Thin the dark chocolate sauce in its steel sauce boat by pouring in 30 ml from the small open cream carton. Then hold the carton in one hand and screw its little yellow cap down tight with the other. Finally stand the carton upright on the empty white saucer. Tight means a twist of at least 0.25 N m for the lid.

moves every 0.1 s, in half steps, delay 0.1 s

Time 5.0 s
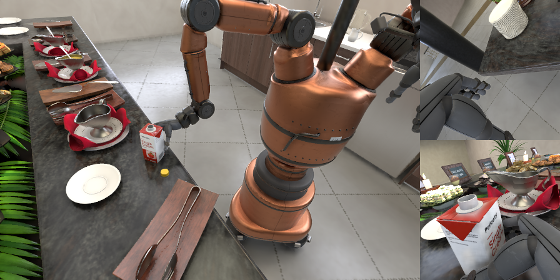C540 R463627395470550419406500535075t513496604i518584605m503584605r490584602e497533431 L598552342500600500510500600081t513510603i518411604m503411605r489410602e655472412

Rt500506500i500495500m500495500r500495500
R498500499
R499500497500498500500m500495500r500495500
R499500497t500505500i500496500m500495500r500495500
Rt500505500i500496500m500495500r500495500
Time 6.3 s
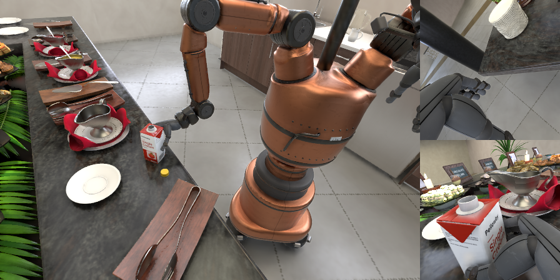C540 R463627395471550418406500534054t513506604i518572605m503573605r489572602e497533431 L598552342500600500510500600081t513510603i518411604m503411605r489410602e655472412

Rt500513499i500494500
Ri500494500m500496499r500498500
hold
Ri500494500
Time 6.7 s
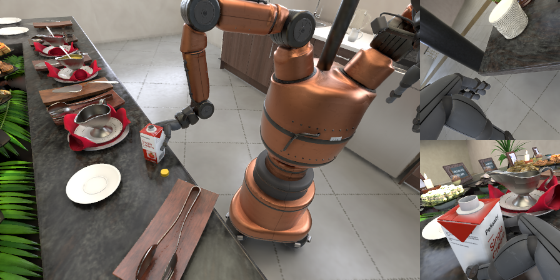C540 R463627395471550418406500534051t513508605i518572605m503572605r489572602e497533431 L598552342500600500510500600081t513510603i518411604m503411605r489410602e655472412

R500496500
R500480500
R500462500
R500442500
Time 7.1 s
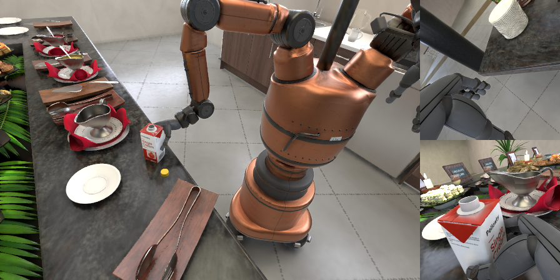C540 R463627395471550419406500534051t512508604i518571605m503572605r489572602e498531431 L598552342500600500510500600081t513510603i518411604m503411605r489410602e655472412

R502432501
R502434501
R500448500
R500470500t502511499
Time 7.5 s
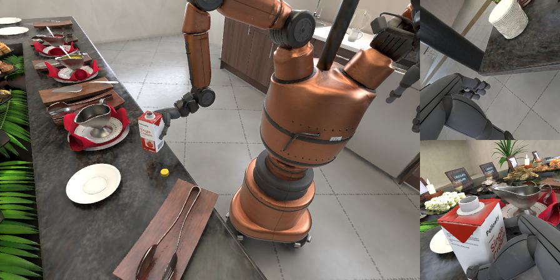C540 R463614395470550419406500534051t512508604i518571605m503572605r489572602e500519433 L598552342500600500510500600081t513510603i518411604m503411605r489410602e655472412

R500488500
hold
hold
R479486517506496501500
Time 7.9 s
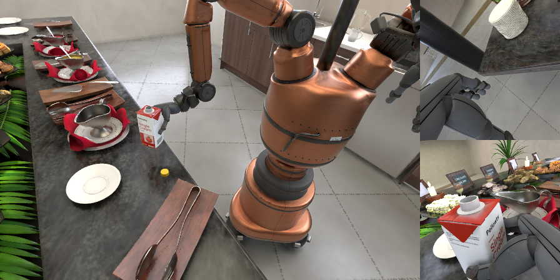C540 R463610395471550419406500534051t513508604i518571605m503572605r489572602e502515434 L598552342500600500510500600081t513510603i518411604m503411605r489410602e655472412

R455472533514492504500
R436460546520490504500
R426454551522488505500
R421452555524486506500
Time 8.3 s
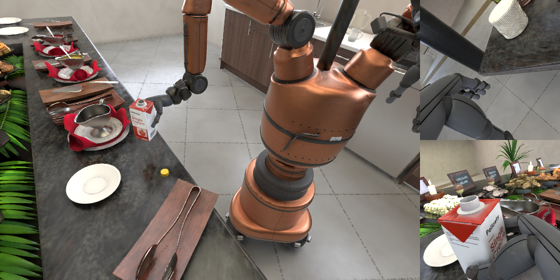C540 R455606400474556422404496529051t513508604i518571605m503572605r489572602e503509438 L598552342500600500510500600081t513510603i518411604m503411605r489410602e655472412

R421452555524486504500
R420452555525488507500
R420454555527488507500
R419462556529488508500
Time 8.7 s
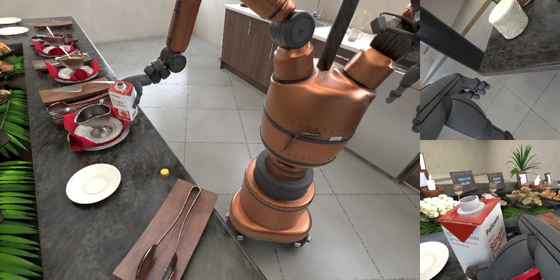C540 R438596412478569431402488518051t513508604i518571605m503572605r489572602e506502445 L598552342500600500510500600081t513510603i518411604m503411605r489410602e655472412

R417470556528490510500
R417480556529490513500
R417488556531490514500
R417498556533490514500
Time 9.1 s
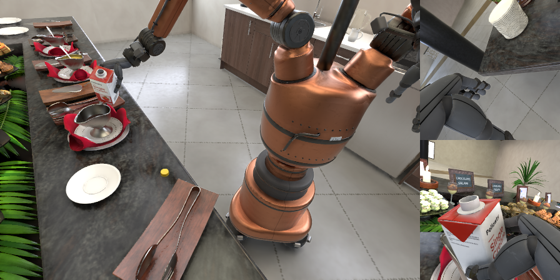C540 R420590424478581445403478506051t513508604i518571605m503572605r489572602e504503449 L598552342500600500510500600081t513510603i518411604m503411605r489410602e655472412

R421510551531490514500
R427530547530492515500
R440544537529494515500
R464534523530496515500
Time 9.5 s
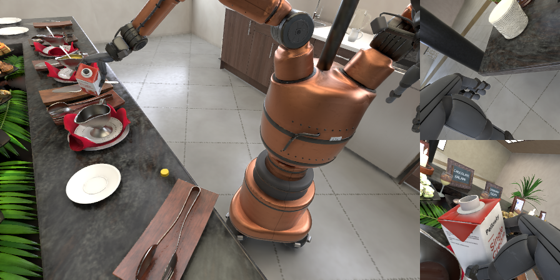C540 R403593436473589464405468493051t513508604i518571605m503572605r489571602e498515452 L598552342500600500510500600081t513510603i518411604m503411605r489410602e655472412

R484516511530498515500
R497504503528500516500
R501504503526502516500
R501506503525500513500t500513499i500493500m500495500
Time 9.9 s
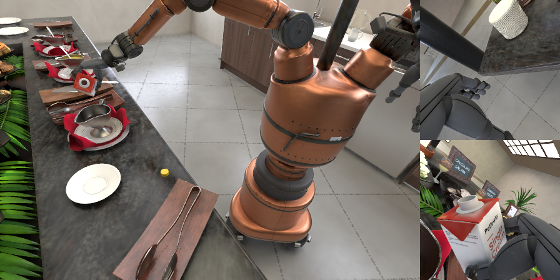C540 R397599440464592483409461483051t514508604i518571605m503572605r489571602e496522447 L598552342500600500510500600081t513510603i518411604m503411605r489410602e655472412

R499506502523500512500
R499504502521500511500
R502502501521500511500
R502500501519500511500
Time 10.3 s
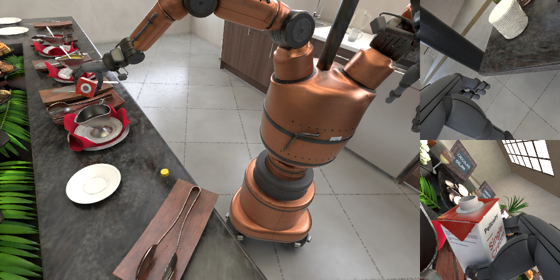C540 R396601441456590499413456476050t514508604i518571605m503571605r489571602e497523439 L598552342500600500510500600081t513510603i518411604m503411605r489410602e655472412

R502500501516500509500
R502500501515500506500
R500498500513502506500
R501498498508500506500 L502498501
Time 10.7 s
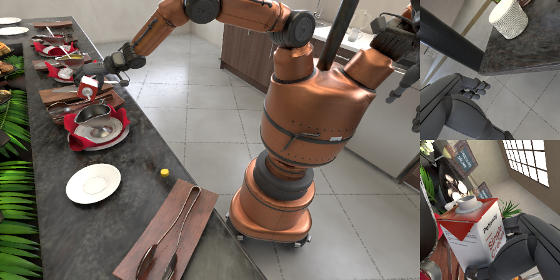C540 R396601442450586510416454470050t514508604i518571605m503571605r489571602e498526433 L598552342500600500510500600081t513510603i518411604m503411605r489410602e655472412

hold
R502496501500500500500
hold
hold
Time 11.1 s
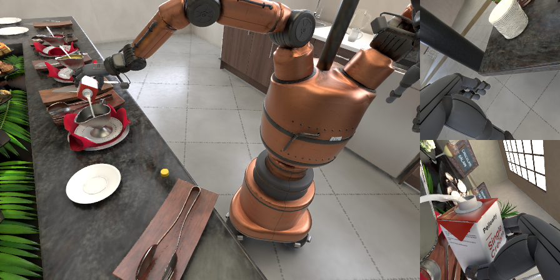C540 R396601441448584513417454469050t514508604i518571605m503571605r489571602e499527431 L598552342500600500510500600081t513510603i518411604m503411605r489410602e656472412

hold
hold
hold
R502496501
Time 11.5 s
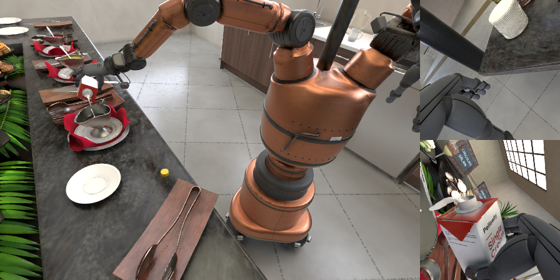C540 R396601442448584513417454469050t514508604i518571605m503571605r489571602e499526431 L598552342500600500510500600081t513510603i518411604m503411605r489410602e656472412

hold
hold
hold
hold
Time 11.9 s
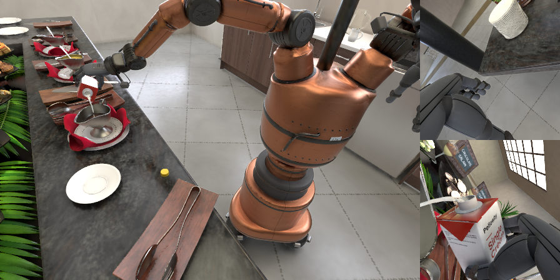C540 R396601442448584513417454469050t514508604i518571605m503571605r489571602e499526431 L598552342500600500510500600081t513510603i518411604m503411605r489410602e656472412

hold
hold
hold
hold
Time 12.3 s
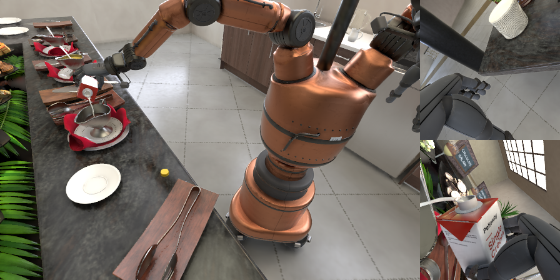C540 R396601442448584513417454469050t514508604i518571605m503571605r489571602e499526431 L598552342500600500510500600081t513510603i518411604m503411605r489410602e656472412

hold
hold
hold
hold
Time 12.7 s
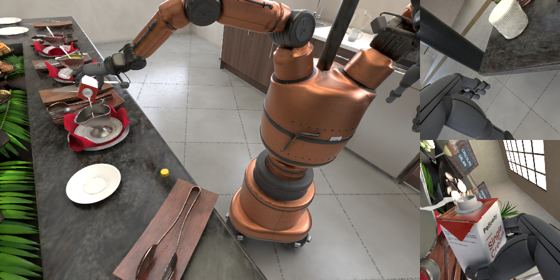C540 R396601442448584513417454469050t514508604i518571605m503571605r489571602e499526431 L598552342500600500510500600081t513510603i518411604m503411605r489410602e656472412

hold
hold
R500496500504500502500
R501496498506500502500
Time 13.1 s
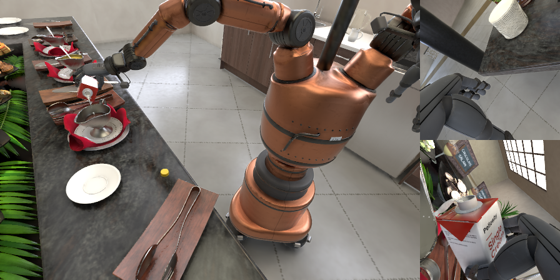C540 R396601442448584513417454469050t514508604i518571605m503571605r489571602e499526431 L598552342500600500510500600081t513510603i518411604m503411605r489410602e656472412

hold
R502498501
hold
hold
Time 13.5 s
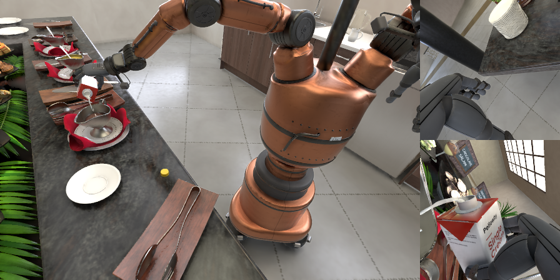C540 R396601441447584515417454468050t514508604i518571605m503571605r489571602e499527430 L598552342500600500510500600081t513510603i518411604m503411605r489410602e656472412

hold
hold
hold
hold
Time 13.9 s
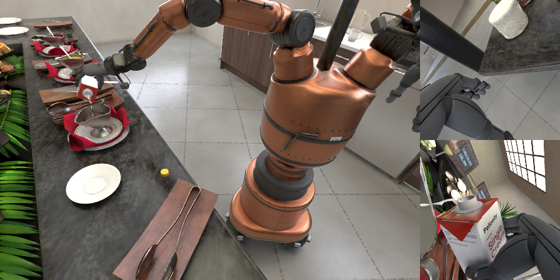C540 R396601442447584515417454468050t514508604i518571605m503571605r489571602e499527430 L598552342500600500510500600081t513510603i518411604m503411605r489410602e656472412

hold
hold
hold
R502498501498500499500
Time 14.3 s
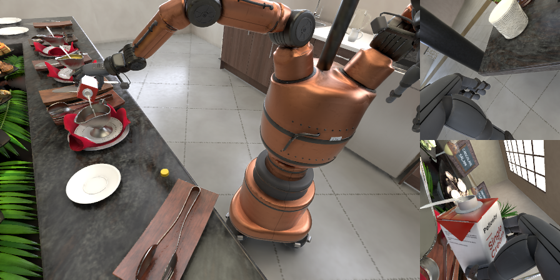C540 R396601442447584515417454468050t514508604i518571605m503571605r489571602e499527430 L598552342500600500510500600081t513510603i518411604m503411605r489410602e656472412

R502498501487500494500
R501496503475500487500
R501490503468500484500
R500488500466500483500
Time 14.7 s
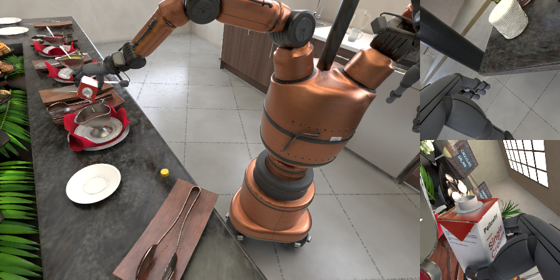C540 R397601441451587507415455472050t514508604i518571605m503571605r489571602e498525434 L598552342500600500510500600081t513510603i518411604m503411605r489410602e656472412

R502488496466500483500
R503488497468500484500e496490550
R503488497468500484500e497494547
R509484495466500483500e498492545
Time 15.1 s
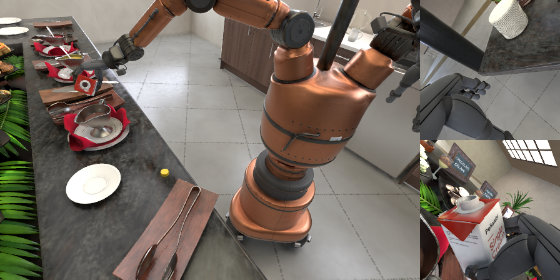C540 R397599440462591485410460482050t514508604i518571605m503571605r489571602e497521446 L598552342500600500510500600081t513510603i518411604m503411605r489410602e656472412

R523468486466502483500
R542452473468504484500
R559454460469506486500
R571468452467508486500
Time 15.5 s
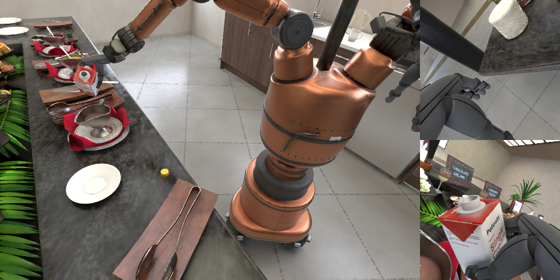C540 R402593436473589464405468493050t514508604i518571605m503571605r489571602e498515453 L598552342500600500510500600081t513510603i518411604m503411605r489410602e656472412

R576486450467508486500
R576498450467508486500
R578508447467510486500
R579516445468510488500
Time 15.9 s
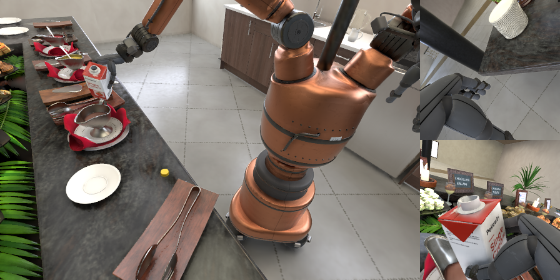C540 R418589425479580444403478505050t513508604i518571605m503571605r489571602e504504452 L598552342500600500510500600081t513510603i518411604m503411605r489410602e656472412

R579530445469510491500
R576544446469510491500
R572558450471510492500
R569564451475510493500
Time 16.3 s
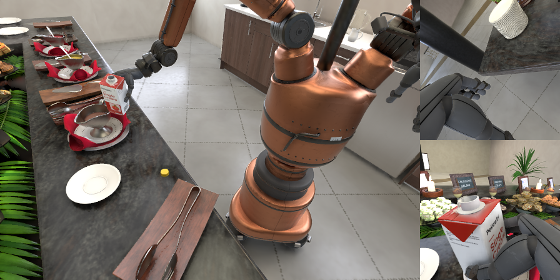C540 R435595413479567428402488517050t513508604i518571605m503571606r489571602e504503449 L598552342500600500510500600081t513510603i518411604m503411605r489410602e656472412

R570566450474510495500
R567566451474510495500
R557572459478508495500
R544574469484506497500
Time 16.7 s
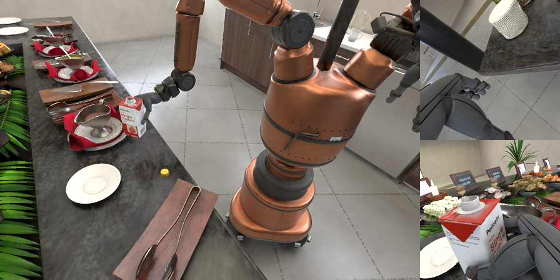C540 R447607403477554419403496525050t513508604i518571605m503571606r489571602e499515443 L598552342500600500510500600081t513510603i518411604m503411605r489410602e656472412

R523564482
R509550495
R502526501498500499500
hold
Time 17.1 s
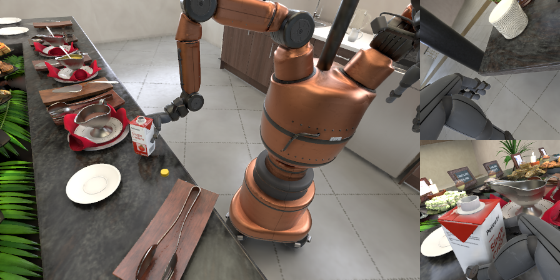C540 R455623397474547415404500529050t513508604i518571605m503571606r489571602e495530440 L598552342500600500510500600081t513510603i518411604m503411605r489410602e656472412

R500498500500500500500
hold
hold
R502502501503502499500
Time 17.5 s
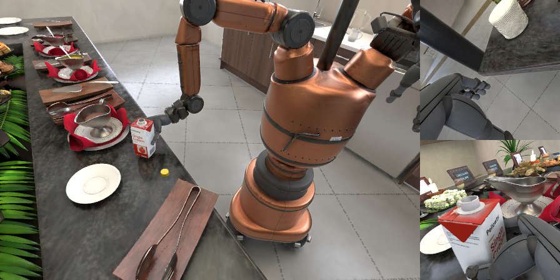C540 R455624397474546415404500529050t513508604i518571605m503571606r489571602e495531440 L598552342500600500510500600081t513510603i518411604m503411605r489410602e656472412

R502506501505502498500
R502508501506502496500
R500508500
R500506500
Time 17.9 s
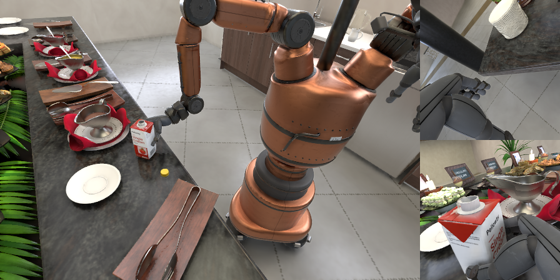C540 R455626397474549417405501530050t513508604i518571605m503571606r489571602e495531439 L598552342500600500510500600081t513510603i518411604m503411605r489410602e656472412

R499508502t502513499
R499508502
R502506501
R502496501
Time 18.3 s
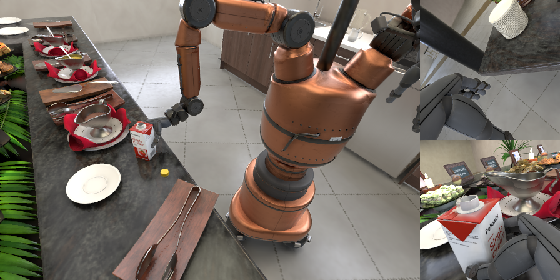C540 R454627397474550417405501530050t514508604i518571605m503571605r489571602e495533439 L598552342500600500510500600081t513510603i518411604m503411605r489410602e656472412

hold
hold
hold
hold
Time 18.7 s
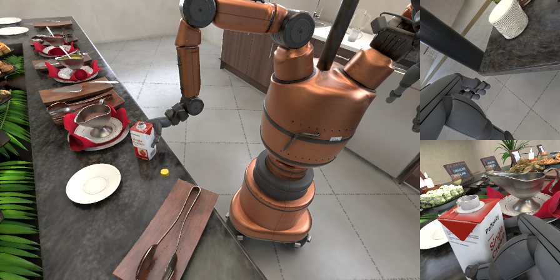C540 R455627397474550417405501531050t514508604i518571605m503571605r489571602e495532439 L598552342500600500510500600081t513510603i518411604m503411605r489410602e656472412

hold
Rt500507500i500496500m500498500
Rt500501500i500499500m500499500r500499500
Rt500498500i500502500m500502500r500502500
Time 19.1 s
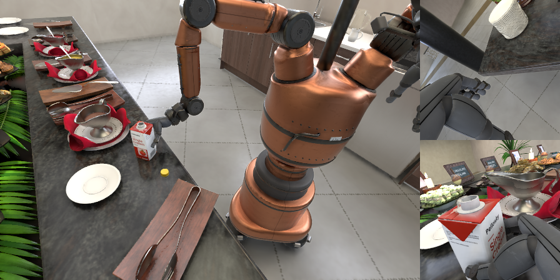C540 R455627397474550417405501531050t514508604i518571605m503571606r489571602e495532439 L598552342500600500510500600081t513510603i518411604m503411605r489410602e656472412

Rt500496500i500504500m500504500r500505500
Rt500491500i500510500m500510500r500510500
Rt500490500i500508500
Rt500494500
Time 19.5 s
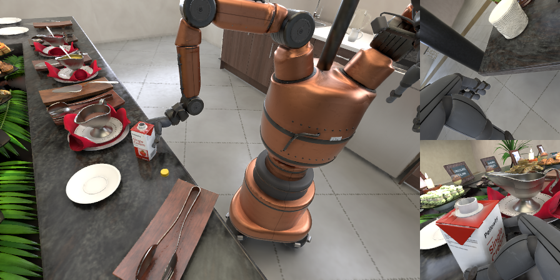C540 R455627397474550417405501531060t513503605i518576606m503575606r489576602e495532439 L598552342500600500510500600081t513510603i518411604m503411605r489410602e656472412

hold
R502494505t499501500m501500500
R504482511
R506462520
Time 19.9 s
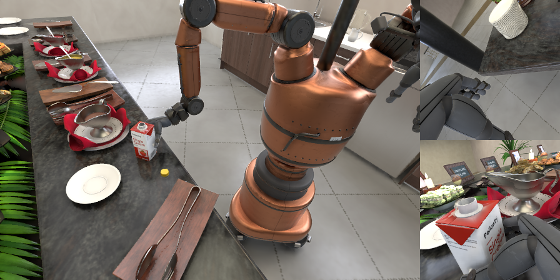C540 R455627397474550417405501531071t513497605i518581606m503581606r489581602e495532439 L598552342500600500510500600081t513510603i518411604m503411605r489410602e656472412

R511438531
R512420533502498501500
R513408525508494501500
R513412510514488502500
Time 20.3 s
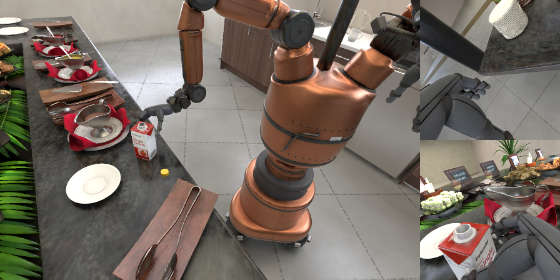C540 R457615403474550418405501530071t512497605i518581606m504581606r489581602e498520443 L598552342500600500510500600081t513510603i518411604m503411605r489410602e656472412

R514430489520480504500
R516450474525476507500
R517468466527476507500
R518478460525474507500
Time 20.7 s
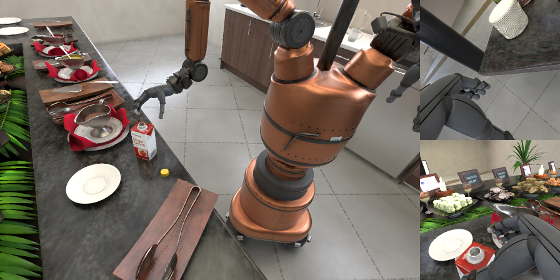C540 R460600402483561423402494518071t512497605i518581606m504581606r489581602e506502444 L598552342500600500510500600081t513510603i518411604m503411605r489410602e656472412

R521488457525474507500
R521494457525476507500
R523498453525476507500
R523502451528476506500
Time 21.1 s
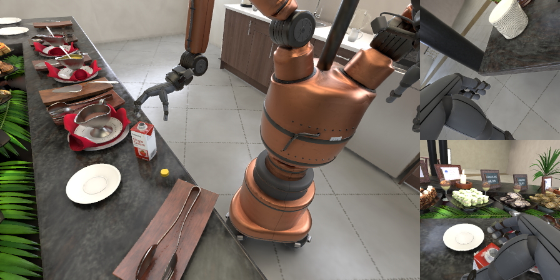C540 R465597394493574434401488497071t512497605i518581606m504581606r489581602e511496441 L598552342500600500510500600081t513510603i518411604m503411605r489410602e656472412

R525506452528476506500
R524508454525476507500
R520514459525476507500
R519520462525476507500
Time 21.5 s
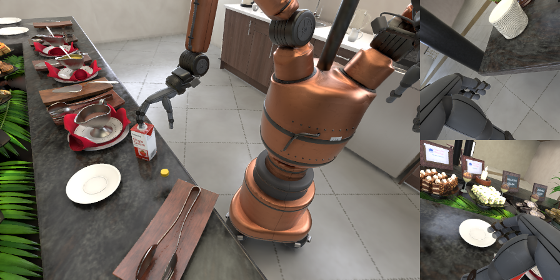C540 R470599384499586449404486477071t512497605i518581606m504581606r489581602e514494435 L598552342500600500510500600081t513510603i518411604m503411605r489410602e656472412

R516526468525476507500
R514534473525476507500
R511542481528476506500
R506548485527476507500
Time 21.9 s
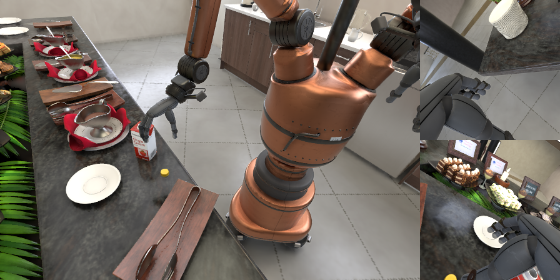C540 R474605377503594467411487457071t512497605i518581606m504581606r489581602e515496427 L598552342500600500510500600081t513510603i518411604m503411605r489410602e656472412

R504554491525476507500
R502560494525476507500
R502560496524478506500
R501552498522480505500
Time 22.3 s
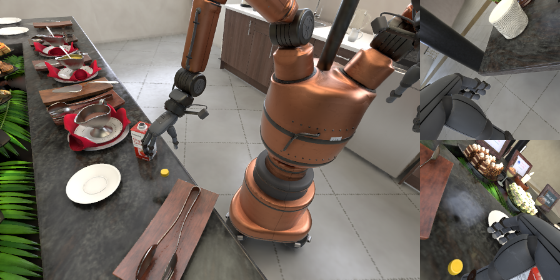C540 R474617376502599487420494440071t512497605i518581606m504581606r489581602e515503419 L598552342500600500510500600081t513510603i518411604m503411605r489410602e656472412

R501538498518484503500
R501524498512490503500
R500510500
hold
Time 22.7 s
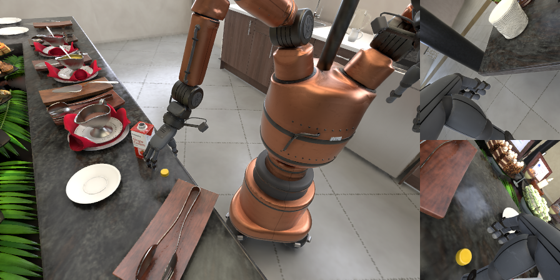C540 R474626375500600500428500430071t512497605i518581606m504581606r489581602e515510413 L598552342500600500510500600081t513510603i518411604m503411605r489410602e656472412

hold
R499524502t500510500i500490500m500490500r500490500
R497546501t500511500i500489500m500489500r500488500
R498552499t500511500i500489500m500489500r500489500
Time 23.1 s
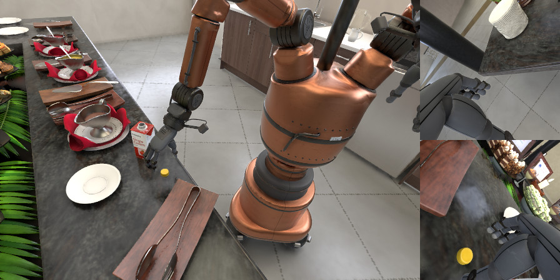C540 R474628376500600500428500430067t512499605i518579606m504579606r489579602e514512412 L598552342500600500510500600081t513510603i518411604m503411605r489410602e656472412

R498540499t500509500i500497500
R500522500t500503500i500496500m500495500r500496500
Rt500503500i500497500
Ri500498500
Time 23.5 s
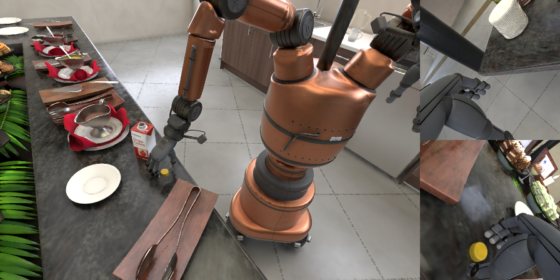C540 R474636375500600500428500430045t513511605i518569606m504568606r489568602e512519409 L598552342500600500510500600081t513510603i518411604m503411605r489410602e656472412

Rt500507499i500496499m500497499
Rt500501500i500498500m500498500r500494500
R504498502t500503500i500495500m500495500r500495500
R506498502t500504500i500496500m500495500r500495500
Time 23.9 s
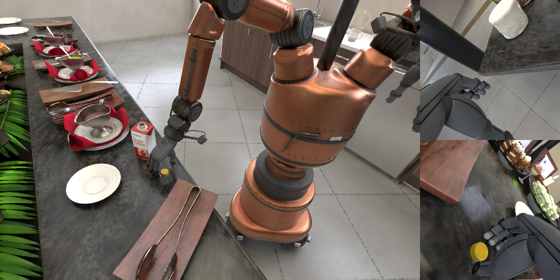C540 R474636375500600500428500430037t513515604i517565605m504565605r489566602e512519409 L598552342500600500510500600081t513510603i518411604m503411605r489410602e656472412

R506500501i500495500m500494500r500494500
Rt500504500i500495500m500494500r500494500
R502500501t500504500i500495500m500495500r500494500
Rt500504500i500495500m500494500r500494500
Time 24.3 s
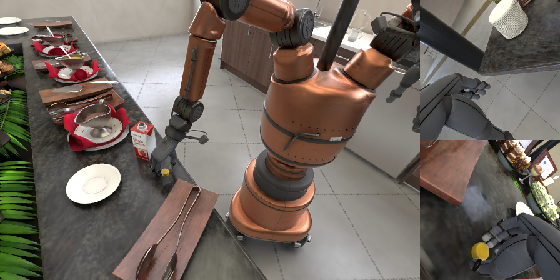C540 R475636375500600500428500430028t513518604i517560605m504559606r489558602e513519409 L598552342500600500510500600081t513510603i518411604m503411605r489410602e656472412

Rt500504500i500495500m500494500r500494500
Rt500499500i500495500m500499500r500494500
Ri500494500r500494500
Rt500503500i500499500m500498499
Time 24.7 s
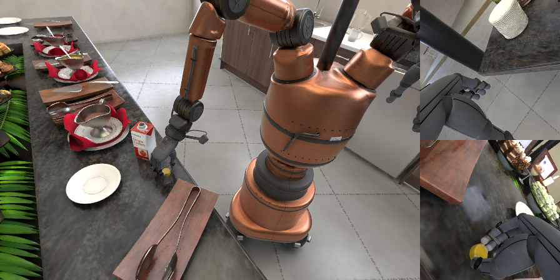C540 R475636375500600500428500430022t513520605i517554606m504554606r489551603e513519409 L598552342500600500510500600081t513510603i518411604m503411605r489410602e656472412

Rt501511498i500498499m500496499
Rt501512498i500498499m500496499
R499496502i500496499m500496499
R497478503
